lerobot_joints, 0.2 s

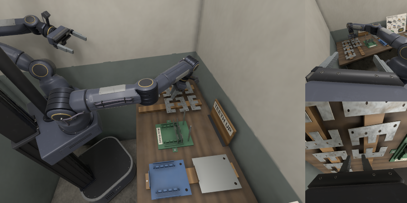R joints 32 80 70 37 109 -106 42, 581 -313 913, -34 25 -91, -60 -80 0, 33. L joints -14 -39 7 140 39 37 109, 263 61 1241, 53 -74 -43, -84 -52 -14, 110. Torso joints 582. Base. Camera 95 -754 1508, 42 57 -70, 75 -66 -8
{"right_j1.pos": 31.7, "right_j2.pos": 79.6, "right_j3.pos": 69.5, "right_j4.pos": 36.6, "right_j5.pos": 108.7, "right_j6.pos": -106.3, "right_j7.pos": 42.4, "right_grip.pos": 30, "left_j1.pos": -14.3, "left_j2.pos": -38.7, "left_j3.pos": 7.2, "left_j4.pos": 140.5, "left_j5.pos": 39.3, "left_j6.pos": 37.1, "left_j7.pos": 108.8, "left_grip.pos": 100, "t1.pos": 582.0, "forward.pos": 0.0, "left.pos": 0.0, "turn_left.pos": 0.0}

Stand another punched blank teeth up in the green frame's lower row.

{"right_j1.pos": 31.6, "right_j2.pos": 80.3, "right_j3.pos": 69.2, "right_j4.pos": 35.9, "right_j5.pos": 108.4, "right_j6.pos": -105.8, "right_j7.pos": 41.8, "right_grip.pos": 30, "left_j1.pos": -14.3, "left_j2.pos": -38.6, "left_j3.pos": 7.2, "left_j4.pos": 140.5, "left_j5.pos": 39.3, "left_j6.pos": 37.1, "left_j7.pos": 108.8, "left_grip.pos": 100, "t1.pos": 581.9, "forward.pos": 0.0, "left.pos": -0.1, "turn_left.pos": 0.0}
